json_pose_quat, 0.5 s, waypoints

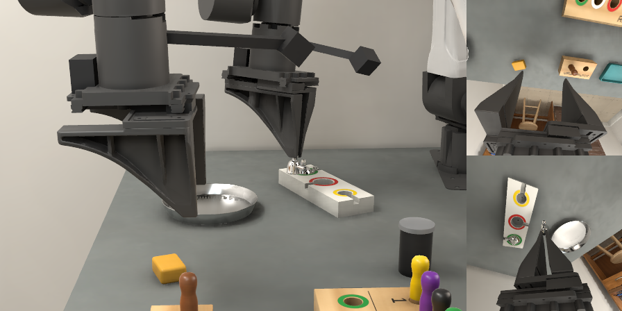R 288 -119 74, 9 10 -99, 45 88 13, 6. L 358 166 115, -1 -2 -100, -8 100 -2, 75. Camera 242 750 308, 13 -95 -27, -99 -14 -1
{"right": {"position": [0.288, -0.119, 0.074], "rotation": [0.032, 0.234, 0.970, 0.061], "gripper": 0.006}, "left": {"position": [0.358, 0.166, 0.115], "rotation": [0.007, 0.042, -0.999, 0.011], "gripper": 0.075}}

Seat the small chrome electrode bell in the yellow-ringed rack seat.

{"right": {"position": [0.227, -0.121, 0.065], "rotation": [0.032, 0.413, 0.904, 0.101], "gripper": 0.000}, "left": {"rotation": [0.007, 0.042, -0.999, 0.012]}}
